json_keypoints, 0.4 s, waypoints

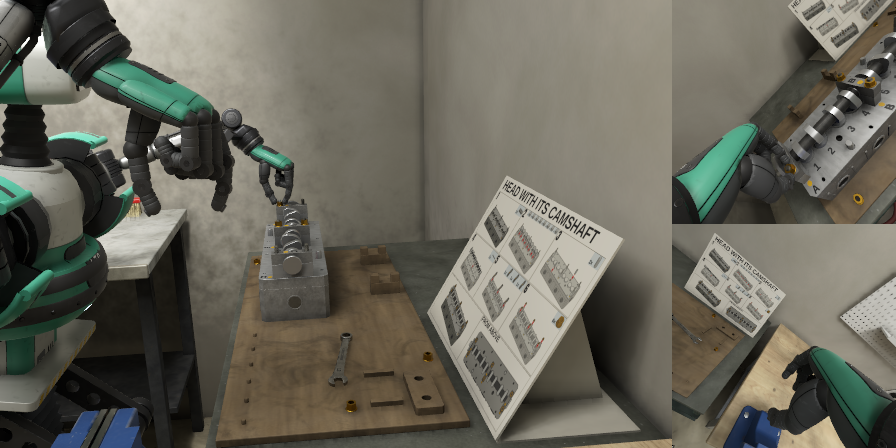R 348 -347 1215, 0 0 -100, 100 1 0, 30, tips 15 16 125, 15 78 126, 6 44 74, -10 40 66, -22 39 59. L 402 563 1010, 4 -2 -100, -97 25 -4, 6, tips 13 -31 124, 16 -59 125, 6 -45 63, -11 -43 56, -22 -42 51. Base. Camera 461 -944 1341, 5 97 -26, 100 -6 -5
{"right": {"points": [347.8, -346.5, 1335.1, 322.7, -347.1, 1215.1, 372.9, -346.7, 1215.1], "thumb": [14.7, 15.5, 124.6], "index": [15.0, 77.8, 125.7], "middle": [6.2, 43.7, 73.9], "ring": [-9.8, 40.2, 65.8], "little": [-21.5, 39.2, 59.5]}, "left": {"points": [397.6, 565.1, 1130.0, 389.6, 566.2, 1009.6, 414.6, 559.9, 1010.6], "thumb": [12.8, -31.1, 123.8], "index": [16.3, -59.0, 124.8], "middle": [6.5, -44.8, 63.0], "ring": [-10.5, -43.3, 55.8], "little": [-22.0, -41.9, 51.1]}, "base": [0.0, 0.0, 0.000]}

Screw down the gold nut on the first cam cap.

{"right": {"points": [347.7, -346.3, 1335.3, 322.5, -346.8, 1215.3, 372.9, -346.4, 1215.3], "thumb": [14.7, 15.6, 124.6], "middle": [6.1, 44.0, 74.1], "ring": [-9.8, 40.2, 66.0], "little": [-21.4, 39.3, 59.5]}, "left": {"points": [396.9, 559.7, 1130.5, 391.6, 555.7, 1010.0, 410.8, 571.1, 1011.2], "thumb": [12.5, -31.4, 123.7], "index": [16.3, -58.1, 124.6], "ring": [-10.3, -42.7, 55.8], "little": [-21.4, -41.4, 51.5]}}
